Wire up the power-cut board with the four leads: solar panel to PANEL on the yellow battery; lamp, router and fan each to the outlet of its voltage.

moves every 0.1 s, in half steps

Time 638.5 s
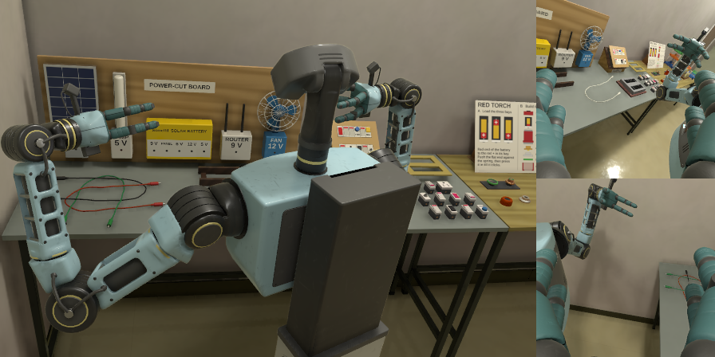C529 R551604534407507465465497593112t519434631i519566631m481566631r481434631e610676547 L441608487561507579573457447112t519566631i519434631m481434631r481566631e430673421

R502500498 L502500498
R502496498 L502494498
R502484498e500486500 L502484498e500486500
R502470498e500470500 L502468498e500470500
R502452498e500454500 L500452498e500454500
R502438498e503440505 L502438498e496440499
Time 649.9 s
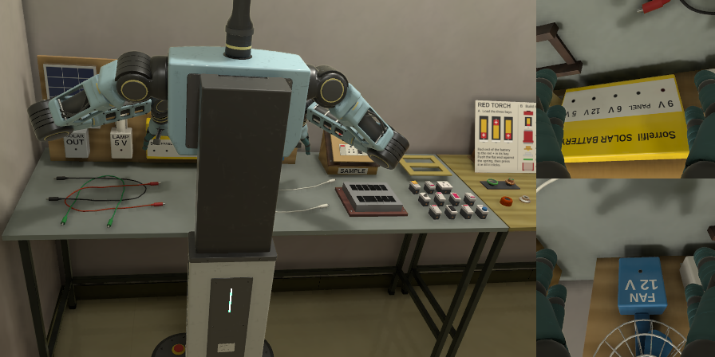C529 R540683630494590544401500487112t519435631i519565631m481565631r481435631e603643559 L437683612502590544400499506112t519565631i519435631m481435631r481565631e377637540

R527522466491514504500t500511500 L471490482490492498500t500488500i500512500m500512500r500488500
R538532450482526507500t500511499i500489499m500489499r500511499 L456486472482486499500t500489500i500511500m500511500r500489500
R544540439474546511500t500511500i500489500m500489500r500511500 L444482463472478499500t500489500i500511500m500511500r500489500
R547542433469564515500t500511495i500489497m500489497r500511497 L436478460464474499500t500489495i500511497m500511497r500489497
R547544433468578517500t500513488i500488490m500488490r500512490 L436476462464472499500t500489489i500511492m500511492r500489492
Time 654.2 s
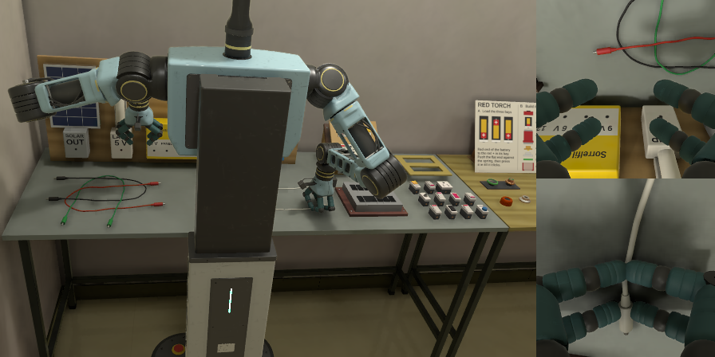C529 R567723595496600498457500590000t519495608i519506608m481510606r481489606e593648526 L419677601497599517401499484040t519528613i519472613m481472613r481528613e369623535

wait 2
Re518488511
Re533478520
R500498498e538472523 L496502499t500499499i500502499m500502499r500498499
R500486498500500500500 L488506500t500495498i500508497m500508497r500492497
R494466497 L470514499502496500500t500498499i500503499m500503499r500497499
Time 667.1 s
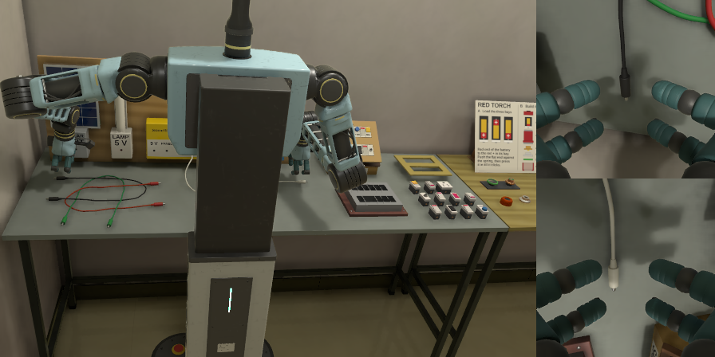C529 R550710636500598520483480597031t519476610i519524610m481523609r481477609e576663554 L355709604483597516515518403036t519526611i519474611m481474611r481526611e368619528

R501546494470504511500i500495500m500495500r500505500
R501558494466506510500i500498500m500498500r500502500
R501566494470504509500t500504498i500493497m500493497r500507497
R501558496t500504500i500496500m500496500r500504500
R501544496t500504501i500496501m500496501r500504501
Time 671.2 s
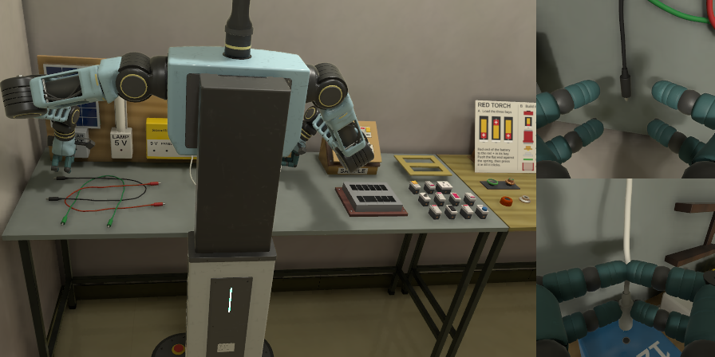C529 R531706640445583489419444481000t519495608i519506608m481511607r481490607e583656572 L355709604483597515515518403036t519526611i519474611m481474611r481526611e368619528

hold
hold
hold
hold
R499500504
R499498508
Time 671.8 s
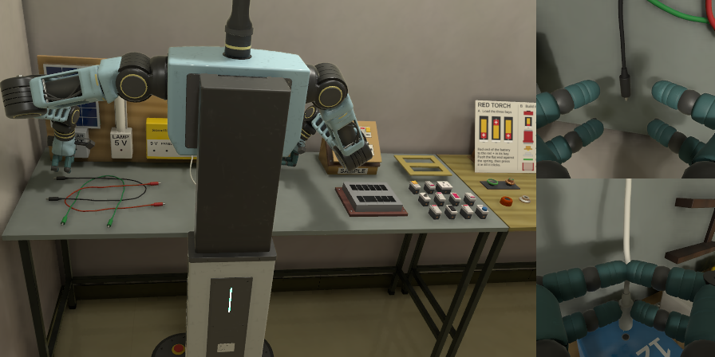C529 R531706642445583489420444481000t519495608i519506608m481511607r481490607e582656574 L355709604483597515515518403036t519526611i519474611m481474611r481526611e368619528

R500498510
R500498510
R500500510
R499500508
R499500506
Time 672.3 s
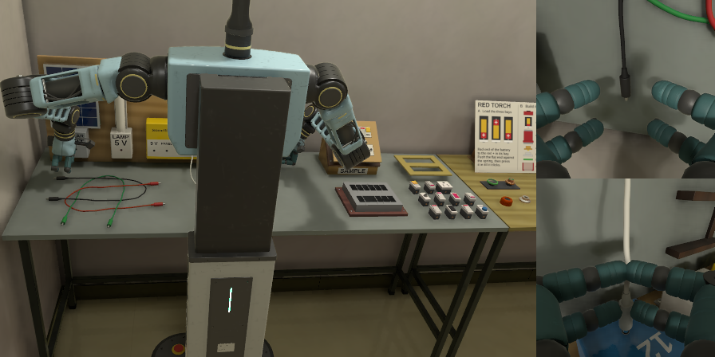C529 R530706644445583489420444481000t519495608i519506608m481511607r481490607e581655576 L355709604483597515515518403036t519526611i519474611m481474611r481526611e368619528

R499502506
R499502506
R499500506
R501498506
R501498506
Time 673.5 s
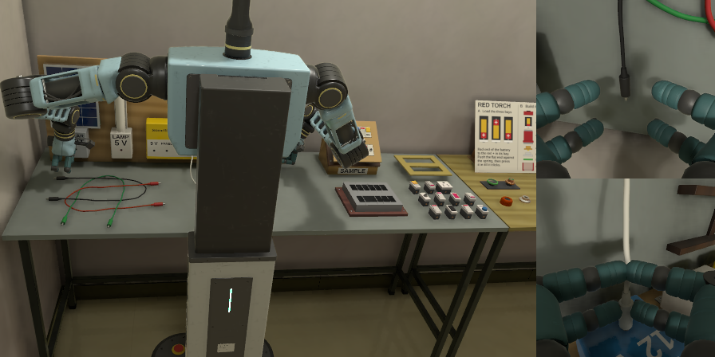C529 R530706645445583489419444481000t519495608i519506608m481511607r481490607e580655578 L355709604483597516515518403036t519526611i519474611m481474611r481526611e368619528

R497498514
R497498516
R497498516
R499498514
hold
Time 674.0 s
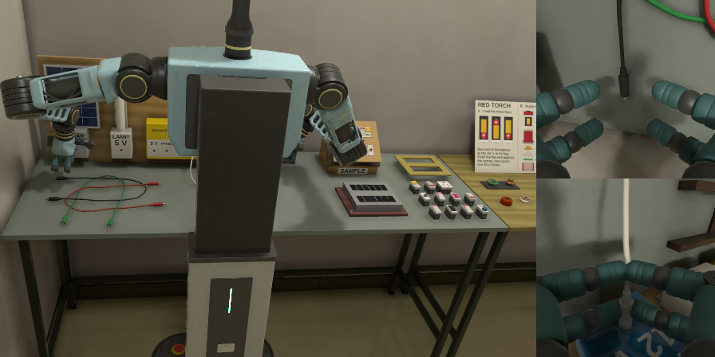C529 R530706647445583489419444481000t519495608i519506608m481511607r481490607e579655579 L355709603483597516515518403036t519526611i519474611m481474611r481526611e368619528

R499498514
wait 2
R501498504
R502500498
R502500498500500500500t500505495i500490491m500490493r500510493
Rt500495499i500502497m500499498r500500498
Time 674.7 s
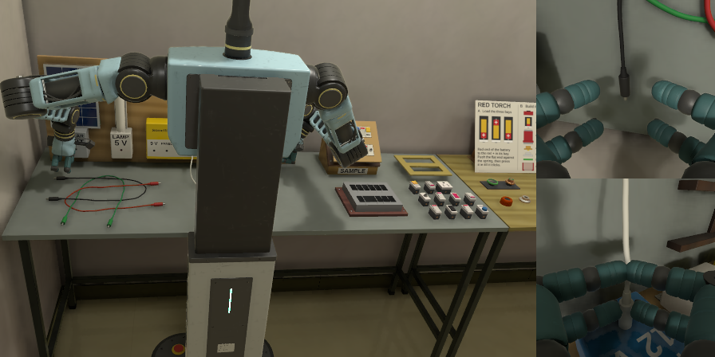C529 R530706646445583490419444481000t519495608i519506608m481511607r481490607e579655578 L355709604483597516515518403036t519526611i519474611m481474611r481526611e368619528

Rt500488501i500511500m500506501r500493501
Ri500513502m500507502r500492502
Rt500489502i500513502m500507502r500492502
Rt500495501i500506501r500496502
Rt500498500i500502500m500502500
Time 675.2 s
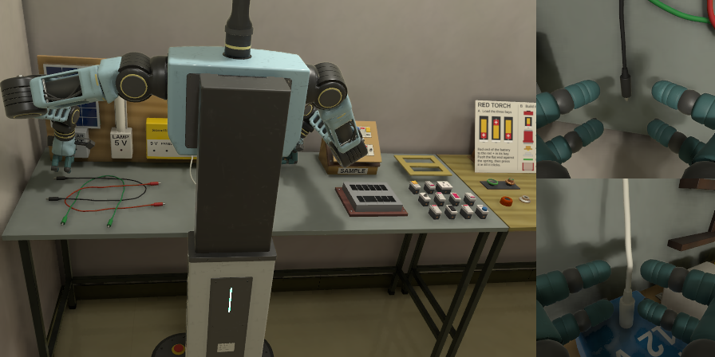C529 R530706647445583490419444481020t519482609i519518609m481518609r481482609e579655578 L355709604483597515515518403036t519526611i519474611m481474611r481526611e368619528

Rt500501500i500499500
Rm500499500r500501500
hold
hold
R502498498
R507490495
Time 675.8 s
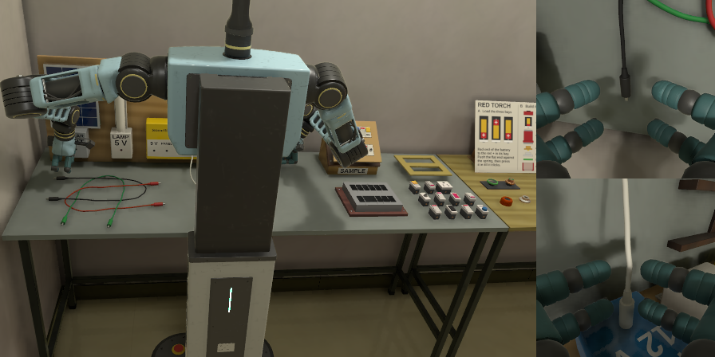C529 R530706647445583489419444481020t519482609i519518609m481518609r481482609e579655578 L355709604483597515515518403036t519526611i519474611m481474611r481526611e368619528

R514480488502500498500
R523462476508502491500
R532446461514504480500
R534436445527508462500e561488436
R533430433536512446500t500494500i500506500m500506500r500494500e566480431
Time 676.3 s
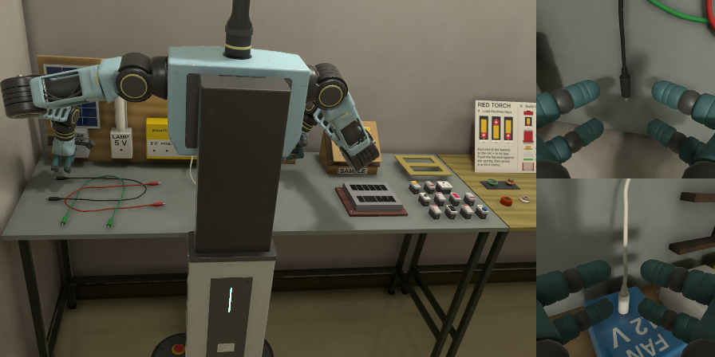C529 R535697641456590499412457479020t519482609i519518609m481518609r481482609e587654572 L355709604483597515515518403036t519526611i519474611m481474611r481526611e368618528

R529420418538514438500t500490503i500510503m500510503r500490503e562474438
R525410409532516437500
R523410409518514446500
R523418417508510457500e534466502
R520438435501508472500e530466512
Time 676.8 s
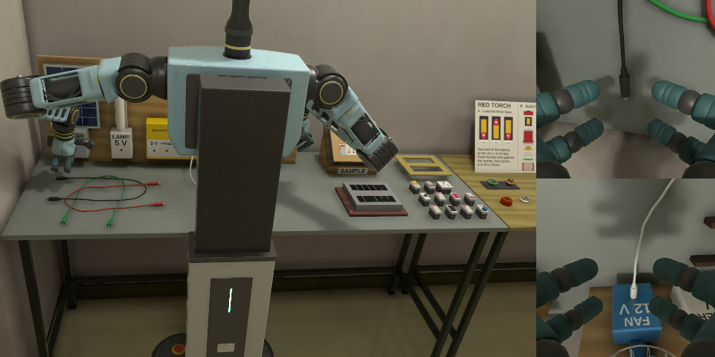C529 R541681625493598517402496483039t519472612i519528612m481527612r481472612e597648564 L355709604483597515515518403036t519526611i519474611m481474611r481526611e368619528

R515456452499504484500e526468511
R510474469e519478508
hold
hold
hold
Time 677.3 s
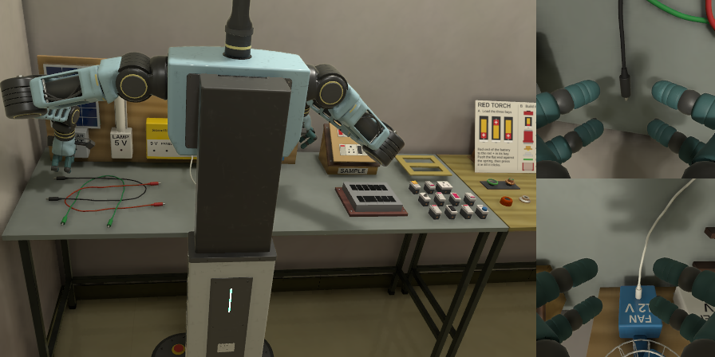C529 R542677620498599517401501484039t519472612i519528612m481528612r481472612e601644565 L355709604483597515515518403036t519526611i519474611m481474611r481526611e368619528

R502500498
hold
Lt500496498i500504498m500504498r500496498
L504506501498500498500t500499499i500502499m500502499r500498499
L506514503495500493500t500495497i500509496m500509496r500491496
L509530506487502481500t500494499i500504499m500504499r500496499
L513544508479504470500t500495500i500505500m500505500r500495500
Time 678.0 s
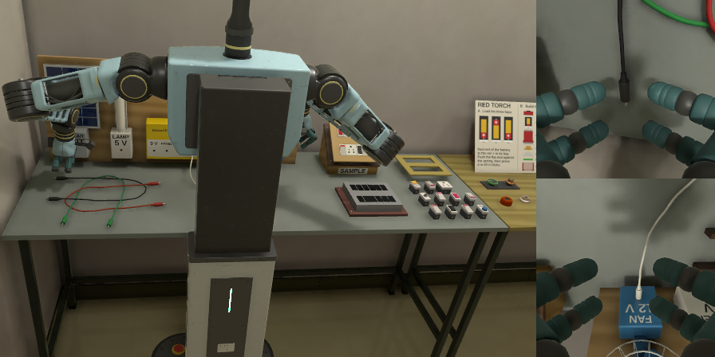C529 R542677620498599517401501484039t519472612i519528612m481528612r481472612e601644565 L355711604487598513516515402026t519522608i519480608m481480608r481520608e369622529

L512556510478504467500i500501501m500501501r500499501
L514564511481504470500t500497498i500507497m500507497r500493497
L513556506488502479500t500495500i500504500m500504500r500496500
L510542502i500505500m500505500r500495500
L506524499t500496501i500503501m500503501r500497501
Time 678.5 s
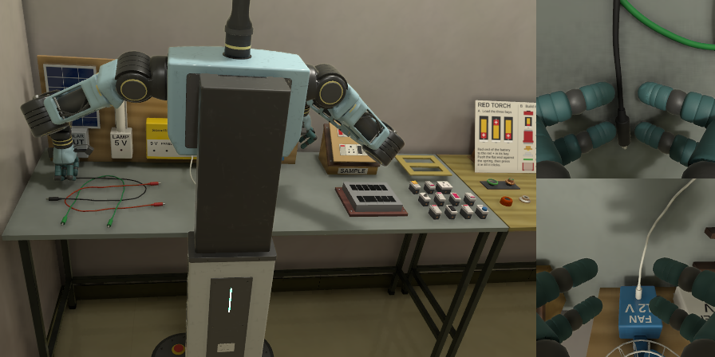C529 R542677620498599517401501484039t519472612i519528612m481528612r481472612e601644565 L358722606505600501515500401014t519515609i519485608m481485608r481515608e375634539

Lt500495500i500504501m500504501r500496501
Lt500495500i500504501m500504501r500496501
Lt500495500i500504500m500499501r500499501
Lt500495500i500505500r500502501
Lt500495500i500505500
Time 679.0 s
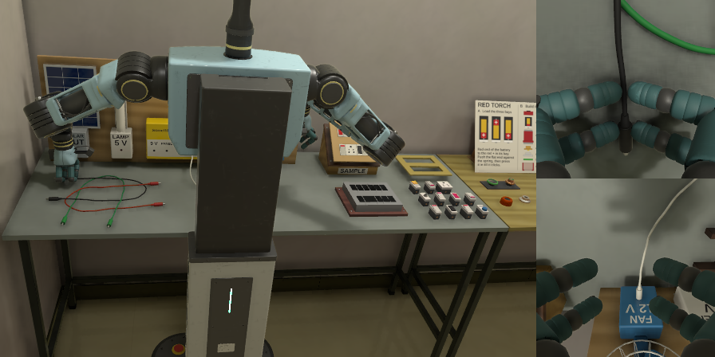C529 R542677620498599517401501484039t519472612i519528612m481528612r481472612e601644565 L358723606505600501515500401002t519509609i519490609m481487608r481512608e375635540

Lt500495500i500505500
L500504498t500495500i500505500
Lt500498500i500503500
Lt500495496i500507494m500506497r500494497
Lt500491492i500514488m500513492r500487492
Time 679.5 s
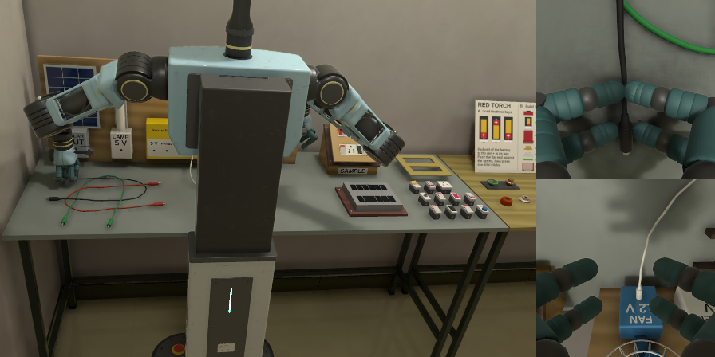C529 R542677620498599517401501484039t519472612i519528612m481528612r481472612e601644565 L358723606505600501515500401000t519506610i519492610m481487608r481513608e375635540

Lt500488489i500518483m500517487r500483487
Lt500489490i500517485m500515489r500485489
hold
hold
L501492492
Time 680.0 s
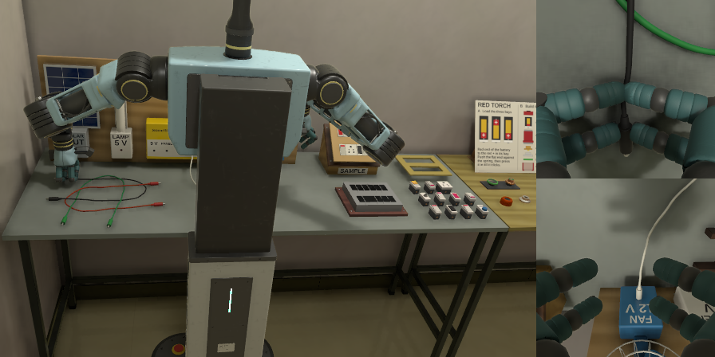C529 R542677620498599517401501484039t519472612i519528612m481528612r481472612e601644565 L358723606505600501515500401000t519505608i519493609m481489607r481510606e376635540

L504478489500502500500
L506458481499510504500
L509444475501524508500
L511444474499548516500
L512454478496570522500
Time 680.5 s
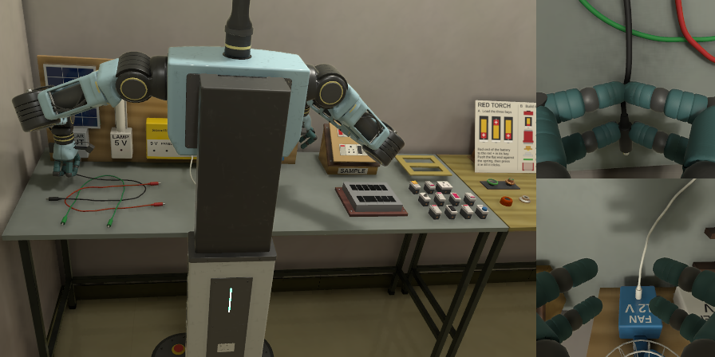C529 R542677620498599517401501484039t519472612i519528612m481528612r481472612e601644565 L359716602499600501500501400000t519505608i519493609m481489607r481510607e372629534

L511464482491588525500
L510470490487596526500
L507474495483598525500
L506476501479598527500
L503476505473598526500
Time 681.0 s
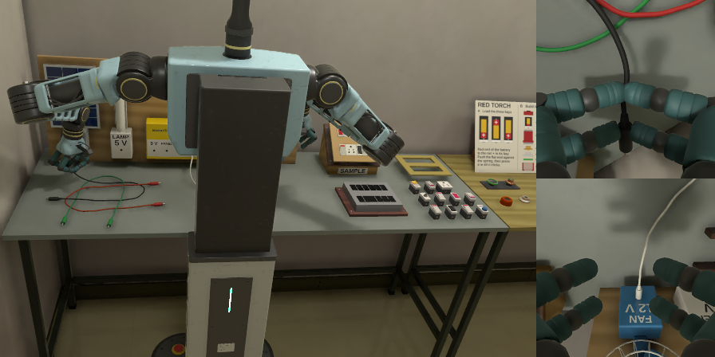C529 R542677620498599517401501484039t519472612i519528612m481528612r481472612e601644565 L360710601481598497440486421000t519505608i519493609m481489607r481510607e369624533

L502478509469596525500
L501478516463594522500
L500480522460590519500
L500480535465576516500
L500484547471558513500
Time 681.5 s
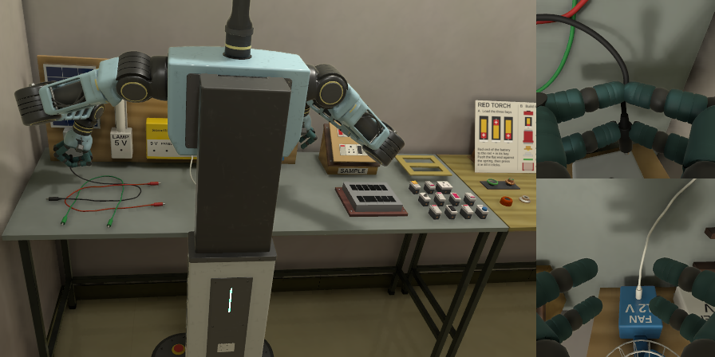C529 R542677620498599517401501484039t519472612i519528612m481528612r481472612e601644565 L359706605464593491411463475000t519505608i519493609m481489607r481510607e371627538

L500488547480536509500
L499494538
L500496524
L500498512
hold
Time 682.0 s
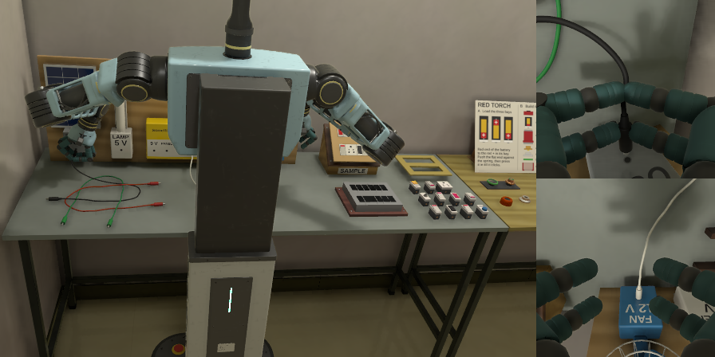C529 R542677620498599517401501484039t519472612i519528612m481528612r481472612e601644565 L359705611460591489409459488000t519505608i519493609m481489607r481510607e374631545

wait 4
L500500498
L498500498
hold
hold
hold
L500498502
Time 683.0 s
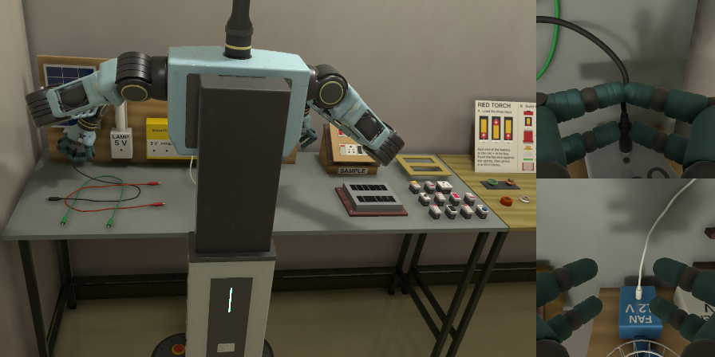C529 R542677620498599517401501484039t519472612i519528612m481528612r481472612e601644565 L359705612460591489410459488000t519505608i519493609m481489607r481510607e374631545

L499498506
L500498510
L500498510
L500498510
L499500508
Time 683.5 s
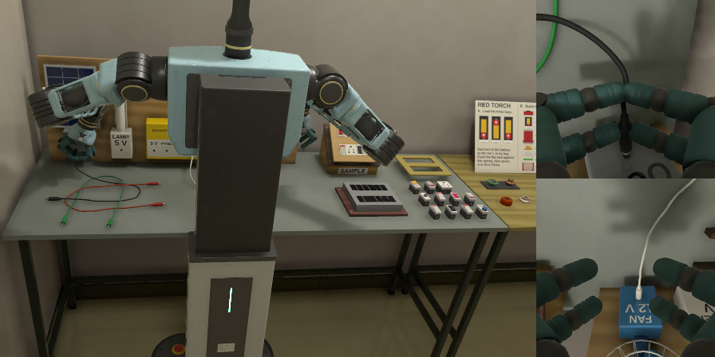C529 R542677620498599517401501484039t519472612i519528612m481528612r481472612e601644565 L358705613460591489410459488000t519505608i519493609m481489607r481510607e375631547

L499500506
L499500506
L499500506
hold
L499500504
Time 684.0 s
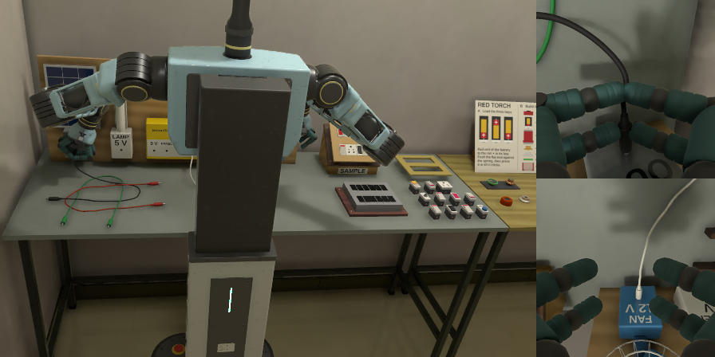C529 R542677620498599517401501484039t519472612i519528612m481528612r481472612e601644565 L358706615460591489410459488000t519505608i519493609m481489607r481510607e376632548

L499498506
hold
hold
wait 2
L500498502
L499498506
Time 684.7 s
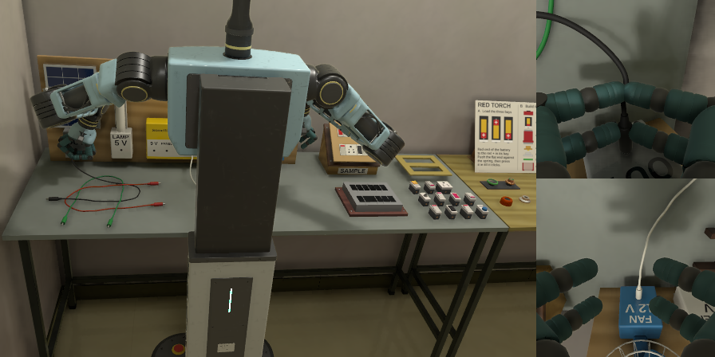C529 R542677620498599517401501484039t519472612i519528612m481528612r481472612e601644565 L358706615460591489410459488000t519505608i519493609m481489607r481510607e376632549

L499498508
L498498512
L497498514
L499498514
L500498512
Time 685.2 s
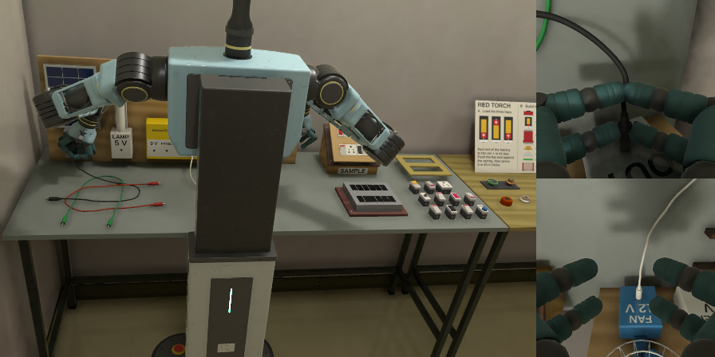C529 R542677620498599517401501484039t519472612i519528612m481528612r481472612e601644565 L357706617460591489410459488000t519505608i519493609m481489607r481510607e377633550

hold
hold
hold
L500498502
L501498494t500490491
L501498494500500500500t500495494i500510490m500510492r500491493
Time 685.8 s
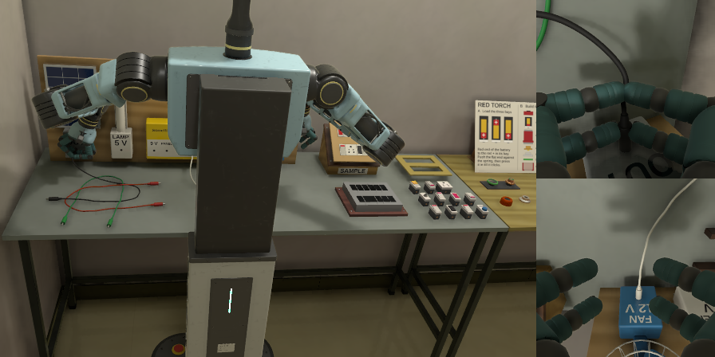C529 R542677620498599517401501484039t519472612i519528612m481528612r481472612e601644565 L357706617460591490410459488000t519505608i519493609m481489607r481510607e377633550

Lt500505499i500499497m500501498r500500499
Lt500510500i500490500m500494501r500507501
L500498498t500511501i500488501m500493502r500508502
Lt500511502i500488502m500493502r500508502
Lt500506501i500494501m500496501r500504501
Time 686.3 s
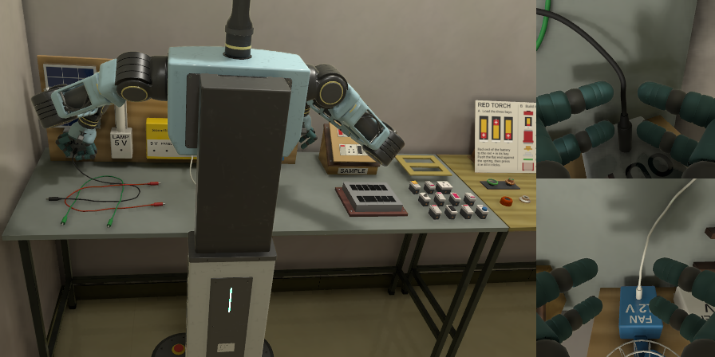C529 R542677620498599517401501484039t519472612i519528612m481528612r481472612e601644565 L357706617460591489410459488019t519517609i519482609m481482609r481518609e376632549

Lt500502500
hold
Lt500499500i500501500r500499500
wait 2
L502498498
L507490497m500501500
L516480493
L537470486505504497500
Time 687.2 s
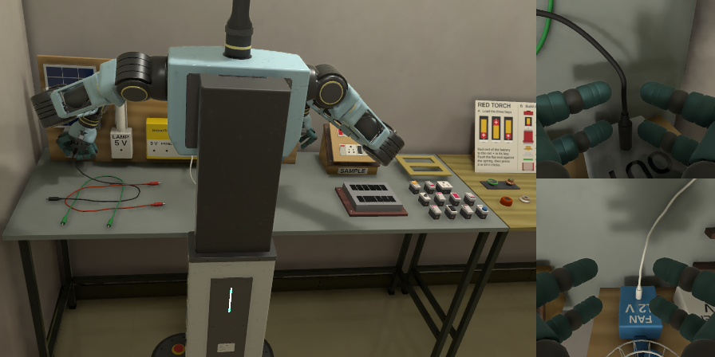C529 R542677620498599517401501484039t519472612i519528612m481528612r481472612e601644565 L358705616460591489410459488019t519518609i519482609m481482609r481518609e376632549

L560466483509510494500
L579472482523526488500
L591480482534542482500t500506500i500494500m500494500r500506500
L594490485540560481500t500509502i500491502m500491502r500509502
L596496485538572483500r500508502
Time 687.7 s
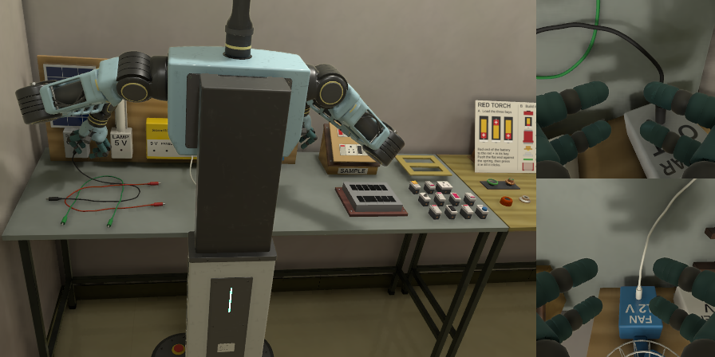C529 R542677620498599516401501484039t519472612i519528612m481528612r481472612e601644565 L370700614465594507406465497024t519520609i519480609m481480609r481520609e370625538

L598500487526582491500
L600504488514586499500
L600508488503588507500
L600512488496588511500
L600516488486588512500
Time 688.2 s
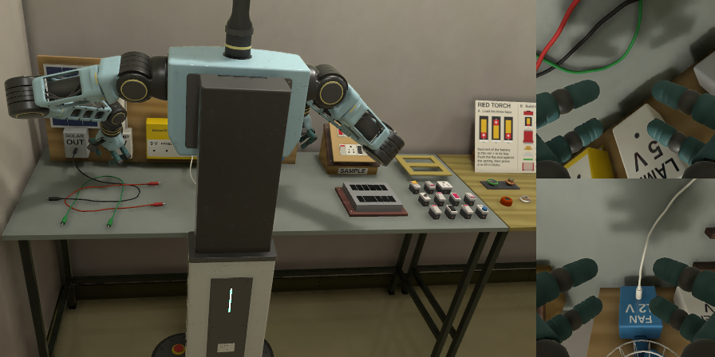C529 R542677620498599517401501484039t519472612i519528612m481528612r481472612e601644565 L391701613482592535419466548037t519527611i519474611m481474611r481526611e368620532

L599518490479586512500
L599520492474584509500
L601524492471578505500
L599526492474564499500
L593526491478548496500
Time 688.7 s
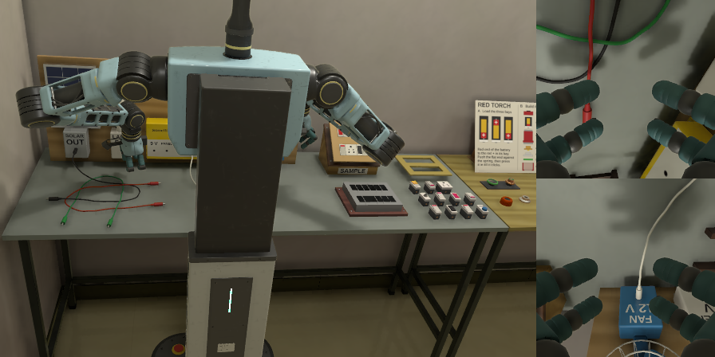C529 R542677620498599517401501484039t519472612i519528612m481528612r481472612e601644565 L411706611494596526459474588037t519527611i519474611m481474611r481526611e372629538

L575520489487530496500
L555514490492518497500
L534508492
hold
L507502497500500500500
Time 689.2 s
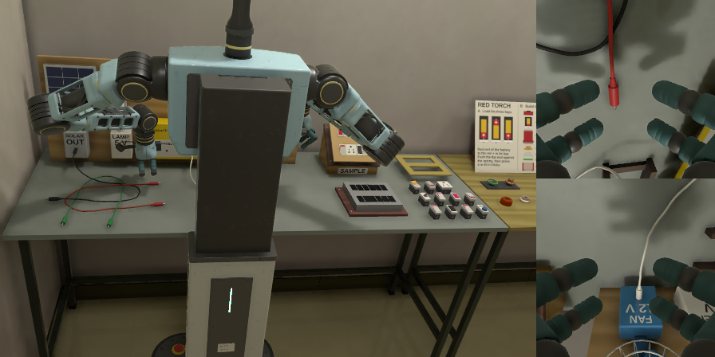C529 R542677620498599517401501484039t519472612i519528612m481528612r481472612e601644565 L422709609499598520472480594037t519527611i519474611m481474611r481526611e375634542

hold
hold
hold
L498506498498500500500t500496498i500504498m500504498r500496498
L499516496494500501500t500498499i500502499m500502499r500498499e506504513
L497532495479498504500t500494497i500509496m500509496r500491496
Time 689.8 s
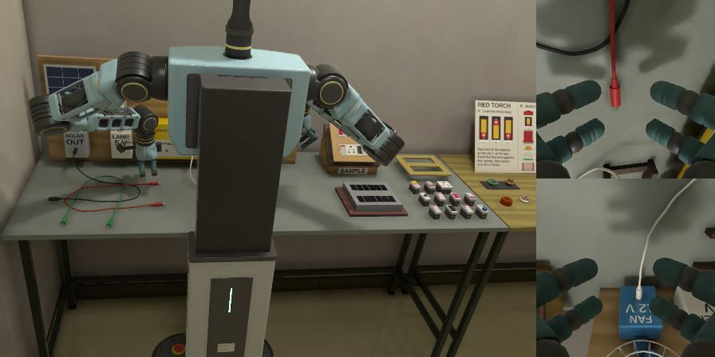C529 R542677620498599517401501484039t519472612i519528612m481528612r481472612e601644565 L422710609499598519472481594033t519524610i519475610m481475610r481524610e376635542

L495546493468496508500t500496499i500504499m500503499r500496499
L495558493464496510500t500495500i500505500m500505500r500495500
L497562493470496509500t500496501i500504501m500504501r500496501
L499554494481498505500t500495500i500504500m500505500r500495500
L499542496t500495500i500505500m500505500r500495500
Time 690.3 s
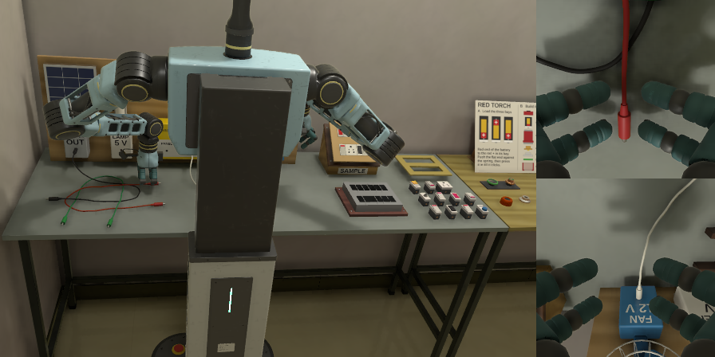C529 R542677620498599517401501484039t519472612i519528612m481528612r481472612e601644565 L421720608494600500470498595021t519519609i519482609m481481609r481518609e382641550

L501524496t500495500i500505500m500505500r500495500
L500512498t500495500i500505500m500505500r500495500
L500506498500500502500t500495500i500505500m500504501r500496501
Lt500495500i500505500m500502501r500498501
Lt500495500i500505500m500499501r500501501
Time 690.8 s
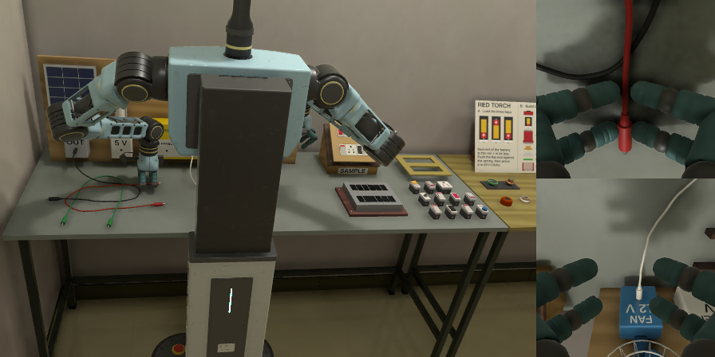C529 R543677620498599517401501484039t519472612i519528612m481528612r481472612e601644565 L421723608493600498470500595005t519510609i519489609m481487608r481512608e383642551

L498506498t500495500i500505500r500502501
Lt500495500i500505500
Lt500495500i500505500
Lt500494499i500506499
Lt500496497i500505496m500503499r500497499
